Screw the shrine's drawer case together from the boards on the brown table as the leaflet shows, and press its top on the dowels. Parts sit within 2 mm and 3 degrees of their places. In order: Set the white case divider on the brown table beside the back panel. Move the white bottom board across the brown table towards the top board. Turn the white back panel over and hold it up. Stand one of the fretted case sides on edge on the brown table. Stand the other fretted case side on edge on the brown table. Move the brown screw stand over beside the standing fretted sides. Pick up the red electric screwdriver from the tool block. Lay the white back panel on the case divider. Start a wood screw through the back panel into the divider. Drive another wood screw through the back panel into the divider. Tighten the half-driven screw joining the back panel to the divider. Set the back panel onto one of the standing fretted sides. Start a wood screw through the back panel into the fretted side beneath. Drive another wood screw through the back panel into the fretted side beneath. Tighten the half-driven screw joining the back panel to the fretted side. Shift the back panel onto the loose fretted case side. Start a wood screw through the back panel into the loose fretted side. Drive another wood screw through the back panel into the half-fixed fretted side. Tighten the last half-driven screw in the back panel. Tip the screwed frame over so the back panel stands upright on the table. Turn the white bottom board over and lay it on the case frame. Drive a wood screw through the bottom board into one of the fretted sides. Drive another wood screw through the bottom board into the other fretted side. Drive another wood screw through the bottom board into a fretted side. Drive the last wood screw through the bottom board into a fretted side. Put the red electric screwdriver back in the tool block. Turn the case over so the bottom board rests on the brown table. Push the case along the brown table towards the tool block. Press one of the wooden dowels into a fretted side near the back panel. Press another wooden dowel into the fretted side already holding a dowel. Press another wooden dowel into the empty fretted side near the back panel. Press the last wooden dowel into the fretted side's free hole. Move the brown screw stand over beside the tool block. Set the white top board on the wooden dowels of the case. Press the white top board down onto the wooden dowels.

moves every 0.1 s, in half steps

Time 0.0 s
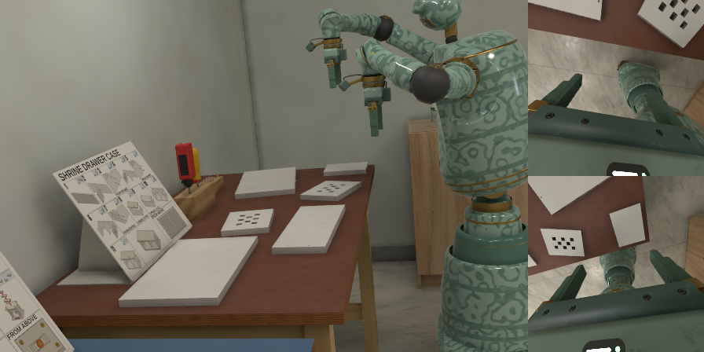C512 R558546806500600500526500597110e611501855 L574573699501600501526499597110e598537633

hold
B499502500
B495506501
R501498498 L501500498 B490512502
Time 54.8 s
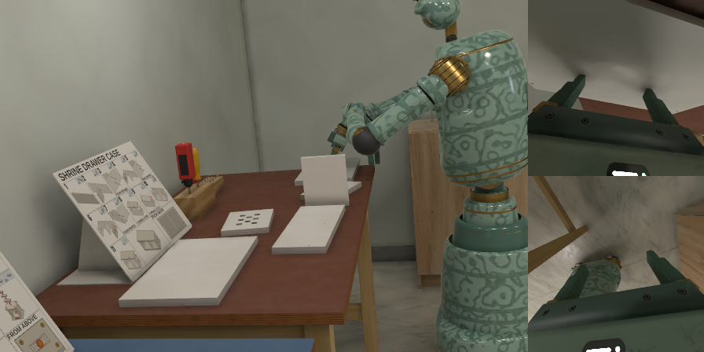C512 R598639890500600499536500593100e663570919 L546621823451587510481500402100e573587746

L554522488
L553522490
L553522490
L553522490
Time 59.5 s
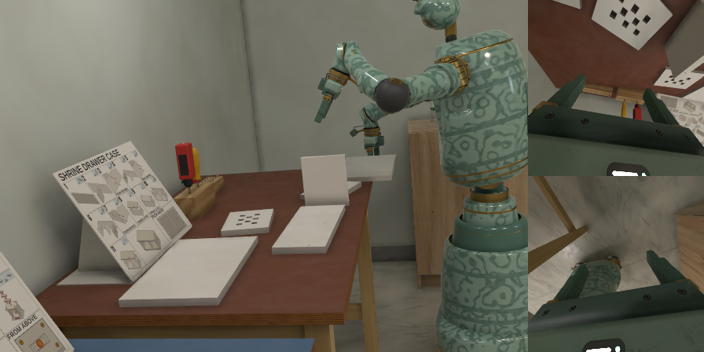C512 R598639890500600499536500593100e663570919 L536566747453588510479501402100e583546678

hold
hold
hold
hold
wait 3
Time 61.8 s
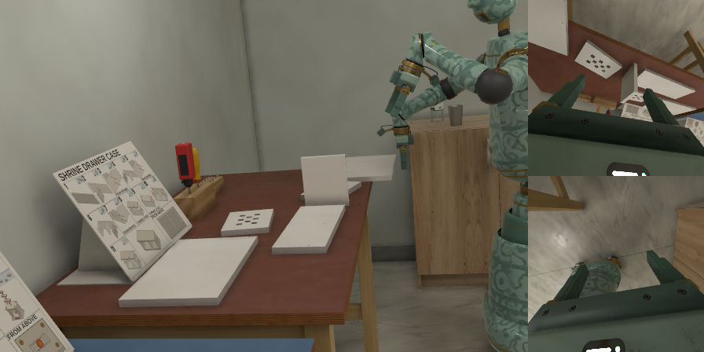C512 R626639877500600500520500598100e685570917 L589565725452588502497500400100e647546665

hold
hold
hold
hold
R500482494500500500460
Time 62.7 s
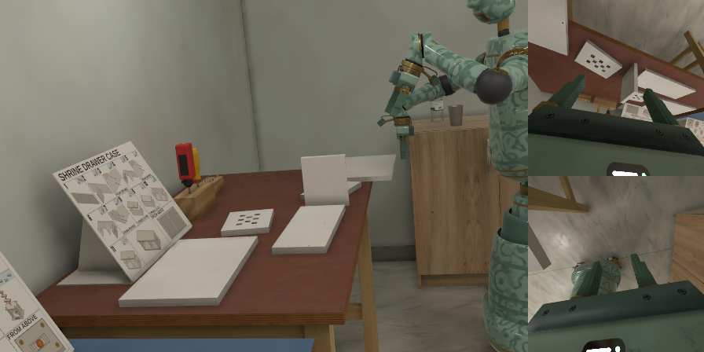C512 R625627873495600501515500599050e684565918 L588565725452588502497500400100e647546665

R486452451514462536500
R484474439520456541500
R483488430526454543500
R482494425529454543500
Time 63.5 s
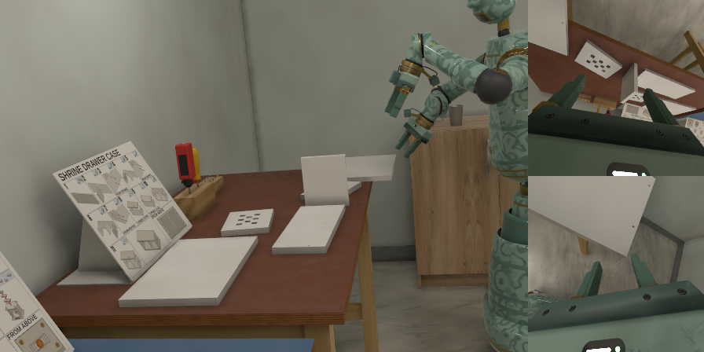C512 R618619846435574516468454582050e674578906 L588565725452588502497500400100e647546665

R487488423546468539500
R488488424549472539500e455544423
R488488424551474538500
R488488424554478538500
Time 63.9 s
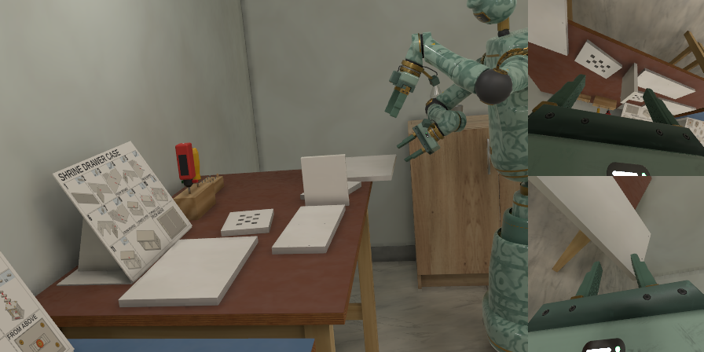C512 R615616830414546522471420553050e665588890 L588565725452588502497500400100e647546665

R491488424556482539500
R494492427555486537500
R494502432552490534500
R492524448540492526500
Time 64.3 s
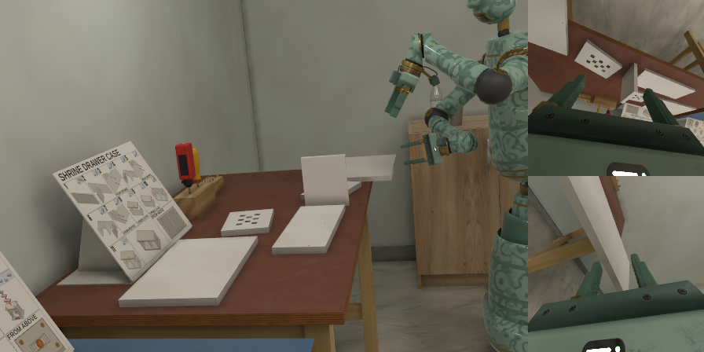C512 R613615814404511524492401513050e660595872 L588565725452588502497500400100e647546665

R489542467529496519500
R486538483513498509500
R487524494
R492510501
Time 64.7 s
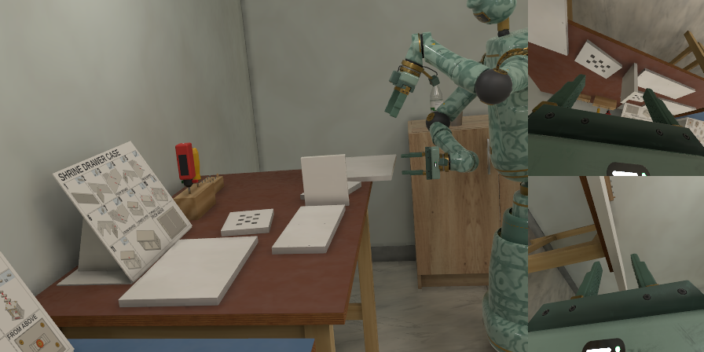C512 R610622809403499523501400500050e659596864 L588565725452588502496500400100e647546665

hold
hold
hold
R489496504
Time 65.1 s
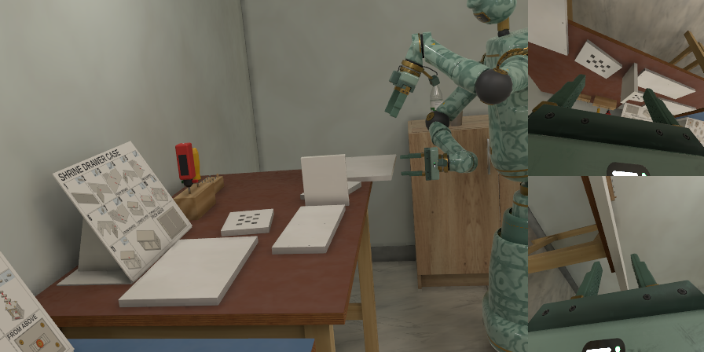C512 R610623810403500523500400500050e659596864 L588565725452588502496500400100e647546665

R475494505
R458496509
R447496513
R443498515
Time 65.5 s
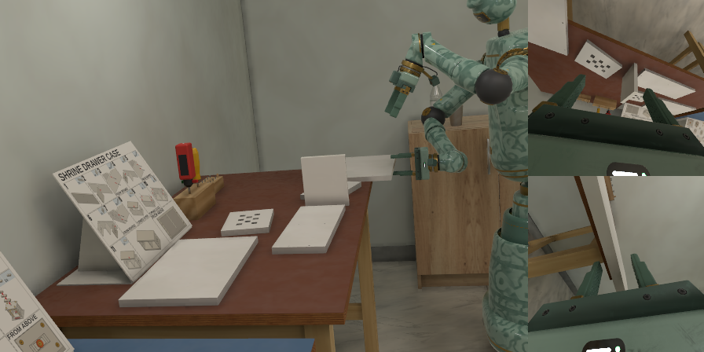C512 R600622812403500523500400500050e655591864 L588565725452588502497500400100e647546665

R444498513
R454498511
R467498508e483476496
R483498504
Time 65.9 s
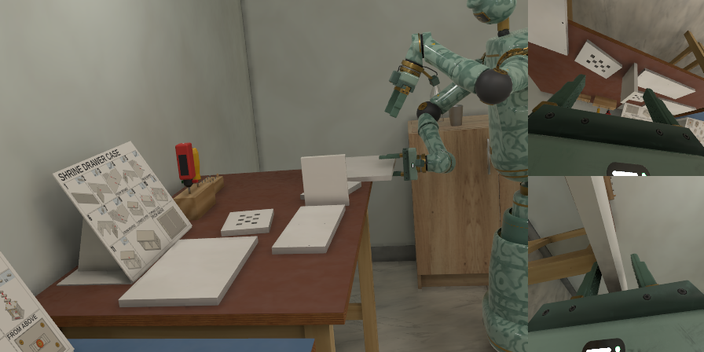C512 R592622814403500523500400500050e651586864 L588565725452588502497500400100e647546665

R496498502
hold
hold
R500500500502500501460
R500500500502500501460
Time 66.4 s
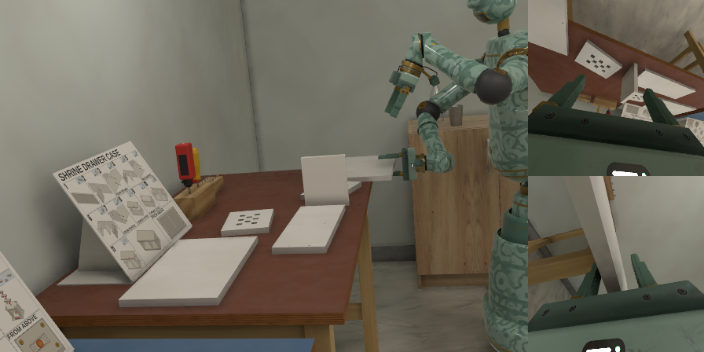C512 R591622814403500523500400500045e650585864 L588565725452588502496500400100e647546665

R501500498500500500460
R500496500500500500483
hold
hold
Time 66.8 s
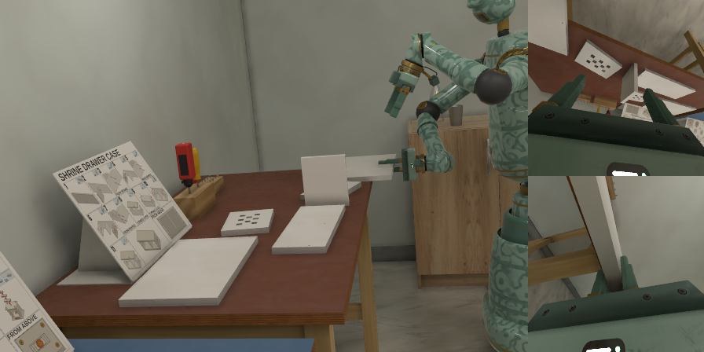C512 R591623814403501523499400501017e650585864 L588565725452588502496500400100e647546665

R503494500
hold
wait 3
R500494500
R500492500
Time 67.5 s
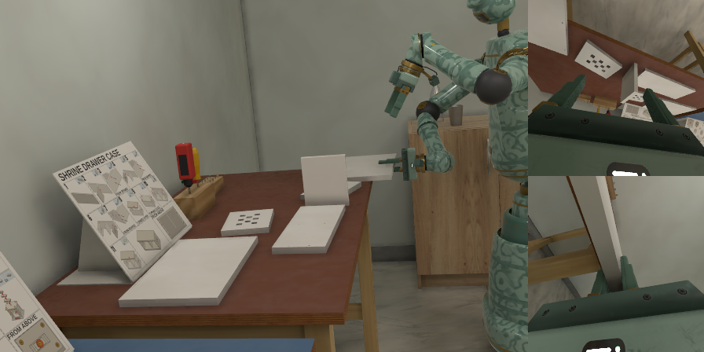C512 R591622814403501523499400500017e650585864 L588565725452588502496500400100e647546665

hold
hold
hold
R502482501
R503462500502498504500
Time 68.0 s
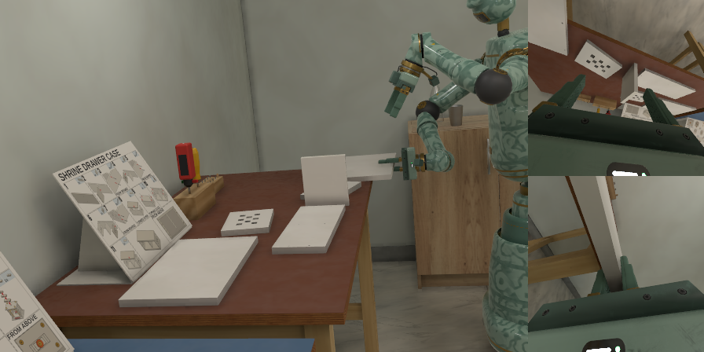C512 R591622814403502523498400500017e650585864 L588565725452588502497500400100e647546665

R501430498500490506500
R501402498499480504500e474430546
R501376498499472504500e471396556
R503364497499466507500e475374560 L503496500501498498460
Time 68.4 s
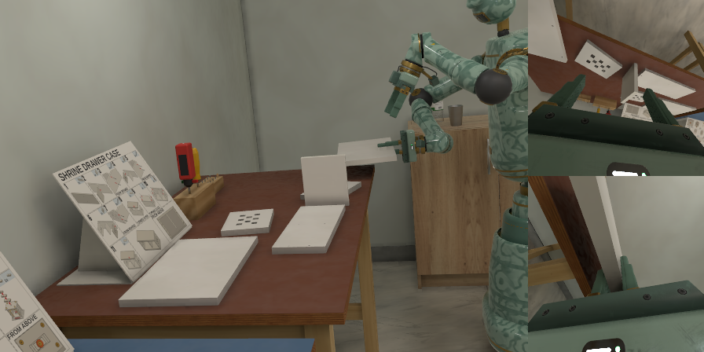C512 R592604813400503508497400500017e645570874 L588565725452588502496500400100e647546665

R504360498499464507500e486360556 L505486504510492498460
R504362498499464507500e502352554 L505470512520484496462
R504360498499464507500e521348549 L507442522539470491500
R507360498499464507500e541348545 L510416532555456484500
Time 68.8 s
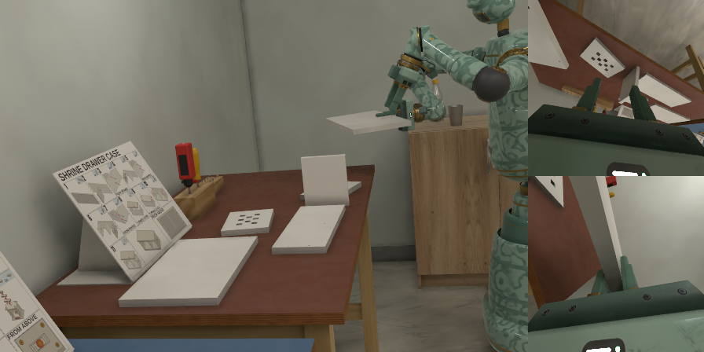C512 R593576812402503478497400499017e646536886 L589559727455589510509516402050e646544666

R508360499498466506500e561370552 L510400537566448478500
R508360499498466506500e580396563 L509396542569446474500
R509362502498464506500e590420561 L511398546568446469500
R513368506495464506500e592436555 L513406553566448462500
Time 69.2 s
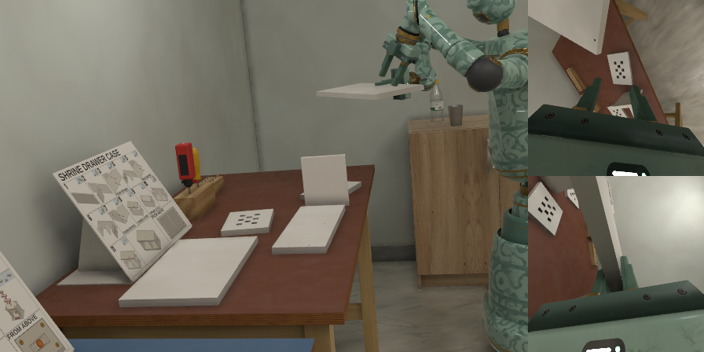C512 R595549811414503450497400498017e663510898 L590538736463585537550552431050e642537669

R526398522495466506500 L517430570564450455500
R537438537495468506500 L518458586561452450500
R536498538495470503500e553576574 L518482594556456450500
R531546532495472503500e528612563 L520500591550462451500
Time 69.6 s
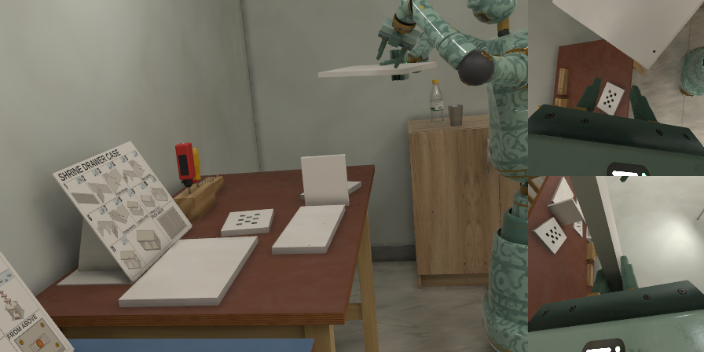C512 R601535815429502429499400498017e679514913 L593527750473576559582550473050e638534673

R520564520496480502500e513614543 L516512568539470457500e495510503
R510550513497490500500e505588522 L510518537526482470500e501516498
R505536507497492500500e502572513 L507520516518490479500e505520494
R506530502496490502500e502576510 L507520511516492482500e508518494
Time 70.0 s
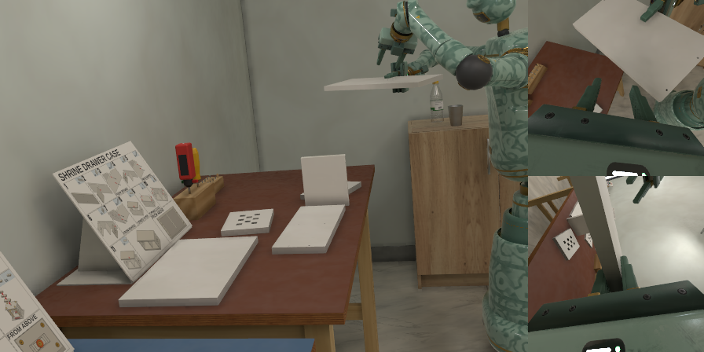C512 R606547819442502418499400498017e681534920 L596530763481566573597526502050e637537673

R503536505496492502500e503568505 L507520511514490480500e506518492
R502534507496492502500e500528500 L505520512514490480500e506516492
R502532507496492502500e497496500 L505520512513492482500
R507544504496486502500e488486495 L507532514518490473500
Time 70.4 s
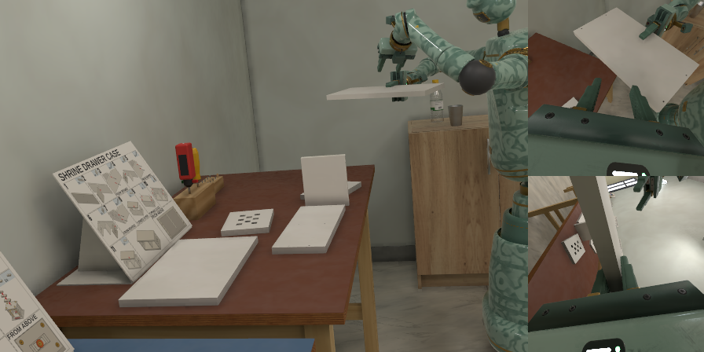C512 R606555819449501414500400499017e681540920 L597534766485561578599511510050e639540672

R509580505497476500500e470494485 L510564519530482449500
R513610506499468502500 L510588522538476430500
R515620507499468502500 L510598522539478420500
R515602504497472500500 L513598522537482416500
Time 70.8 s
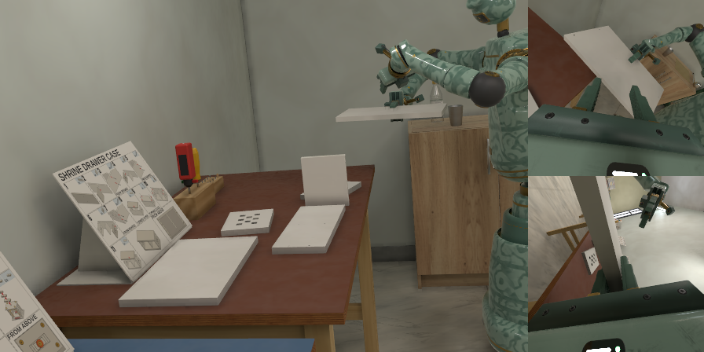C512 R609577820470501404500400499017e672540915 L598551770497545589590463522050e644549668

R512570502498482499500 L513598522534486413500
R506538500497492500500 L512598520530492412500
R503512500 L512596520527498413500e498588527
L510592522523502414500e502618544
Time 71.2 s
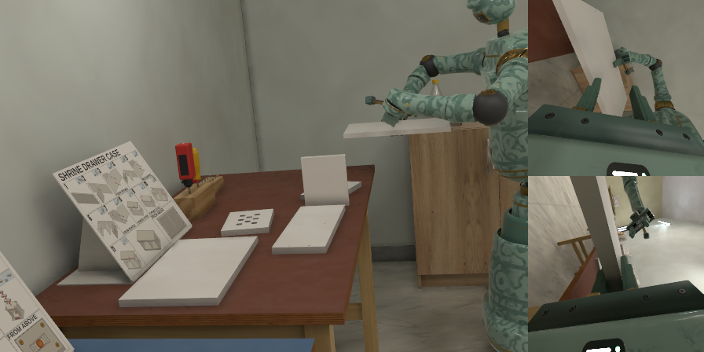C512 R610588821480502402500400498017e667544912 L600572774512520597547412512050e645563670

L509584523519504422500e510628556
L509568523515506436500e515612557
L507542522510504461500e512570542
L507518516504502483500e506534524
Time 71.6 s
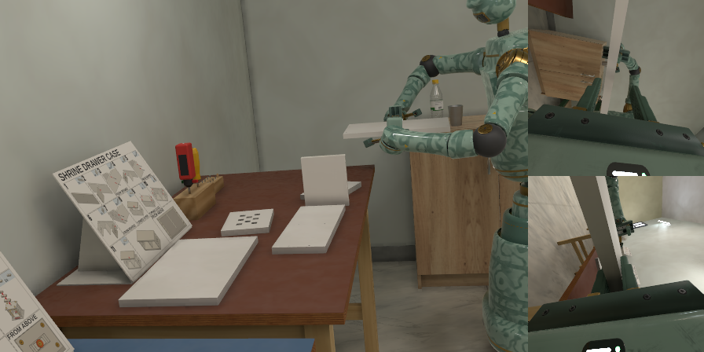C512 R610588821479502402500400498017e667544912 L601587779520501598502400500050e647585680

L506504508
L503500503
hold
hold
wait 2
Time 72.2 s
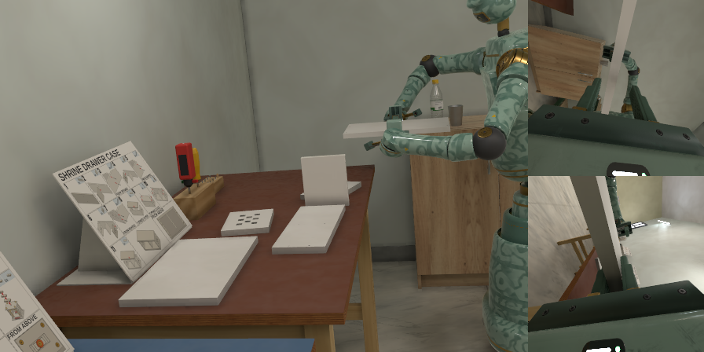C512 R610588821479502402500400498017e667544912 L602588780521500598500400500050e648587682

L504498498
L504496498
hold
hold
hold
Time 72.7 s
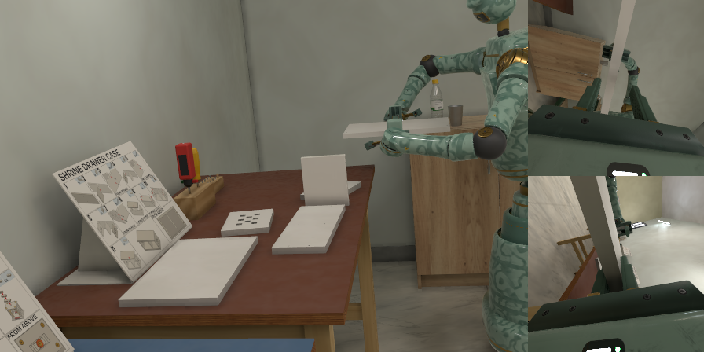C512 R610588821479502402500400498017e667544912 L602587780521500598500400500050e648586681

L502506507
L506514518503500500500e503524518
L510512535e506540534
L513506550e507546545
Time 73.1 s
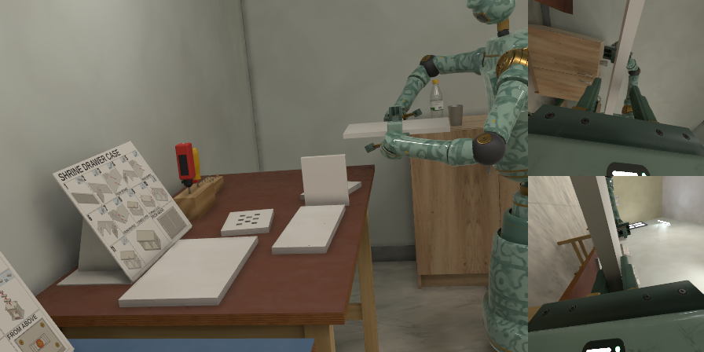C512 R610588821479502402500400498017e667544912 L603590785521499598500400499050e648591685

L513500559e503544552
L513498559e500536547
L511498549
L509498536
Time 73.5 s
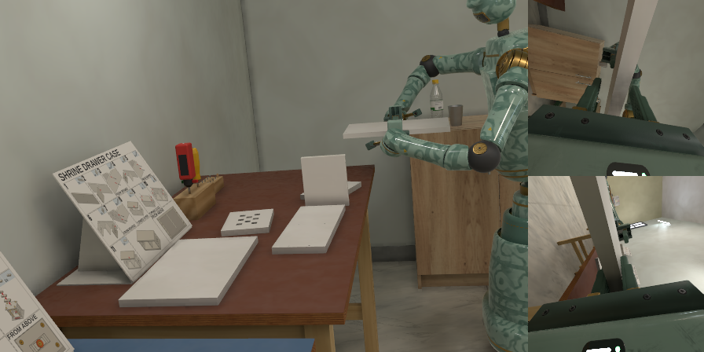C512 R610588821479502402500400498017e667544912 L605590797521499598500400499050e648598695

L506496518
hold
L503498500
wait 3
L501498498502500501460
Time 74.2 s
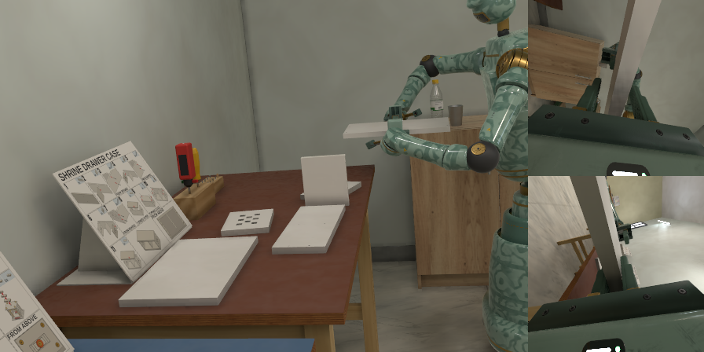C512 R610588821479502402500400498017e667544912 L606590798521499598500400499050e648599696

L501498498500500500460
L503500500500500500460
L503498500500500500480
hold
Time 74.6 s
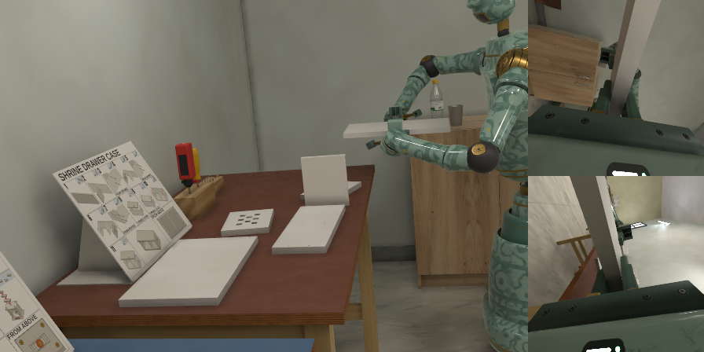C512 R610588821479501402501400499017e667544912 L606589798521498598499400498017e648599696

hold
hold
hold
R503496500497500500533
hold
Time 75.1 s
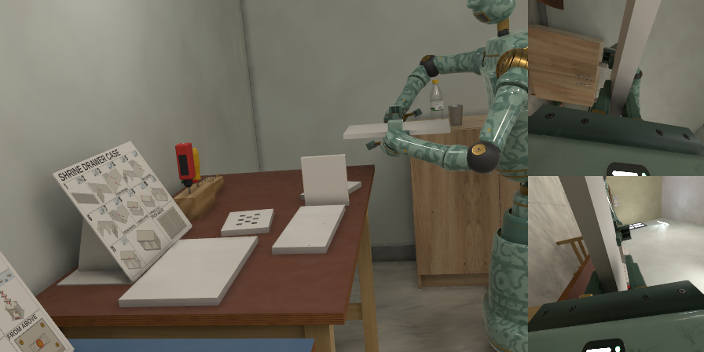C512 R610587821480501402501400499032e667544912 L606590798521499598499400499017e648599696

L500494500
hold
R502500504
R504500508
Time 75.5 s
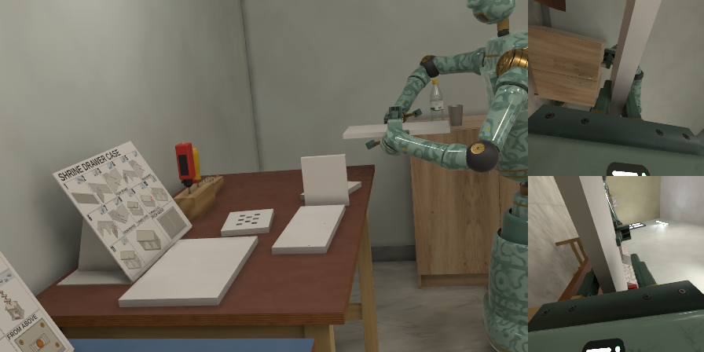C512 R610587821480500402500400500050e667545912 L606590798521501598500400501017e647598695

R506498524
R512498547
R514498567
R516496577500502503500
